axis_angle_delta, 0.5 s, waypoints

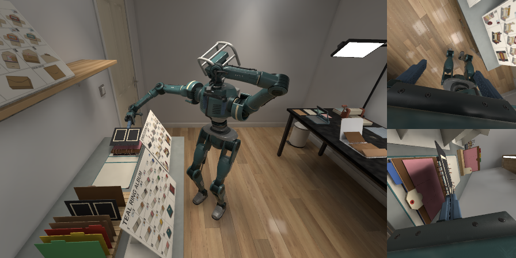R 493 -505 966, 66 66 -36, 25 26 93, 0. L 313 163 1270, 0 0 -100, 0 -100 0, 110. Base. Camera 1052 664 1649, -65 -57 -50, -67 75 2

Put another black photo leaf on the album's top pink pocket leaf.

right position: 0.3 0.3 -0.8; rotation: -0.12 0.77 -0.63 0.7; gripper: 0.0
left position: 0.0 0.0 0.0; rotation: 0.24 0.97 -0.01 0.1
base: 0.0 0.0 0.0
